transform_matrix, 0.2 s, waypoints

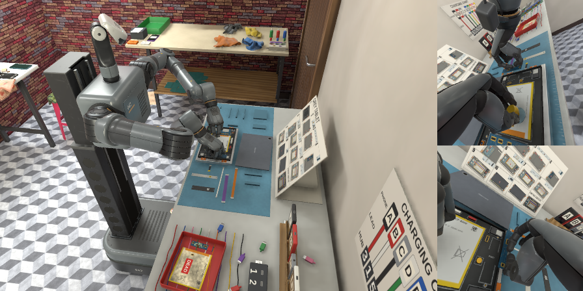R 438 29 47, 0 0 -100, 97 -26 0, 0, tips 17 36 108, 25 55 109, 6 45 63, -13 42 57. L 411 179 58, 2 -6 -100, -55 84 -6, 13, tips 17 -29 123, 25 -59 125, 6 -58 124, -14 -43 56. Base. Camera 608 -926 950, -12 75 -65, 99 14 -1
right matrix: 0.260 0.966 0.003 0.438 0.966 -0.260 -0.003 0.029 -0.002 0.003 -1.000 0.047; gripper: 0.000; thumb: 0.017 0.036 0.108; index: 0.025 0.055 0.109; middle: 0.006 0.045 0.063; ring: -0.013 0.042 0.057
left matrix: -0.837 -0.546 0.023 0.411 -0.547 0.835 -0.061 0.179 0.014 -0.064 -0.998 0.058; gripper: 0.013; thumb: 0.017 -0.029 0.123; index: 0.025 -0.059 0.125; middle: 0.006 -0.058 0.124; ring: -0.014 -0.043 0.056
base: 0.000 0.000 0.000

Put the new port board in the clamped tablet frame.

right matrix: 0.226 0.974 -0.005 0.422 0.974 -0.226 0.001 0.044 0.000 -0.005 -1.000 0.034; thumb: 0.018 0.041 0.105; index: 0.024 0.049 0.106
left matrix: -0.837 -0.546 0.023 0.411 -0.546 0.835 -0.063 0.178 0.015 -0.065 -0.998 0.057; gripper: 0.000; thumb: 0.025 -0.075 0.099; index: 0.022 -0.030 0.110; middle: 0.006 -0.038 0.113
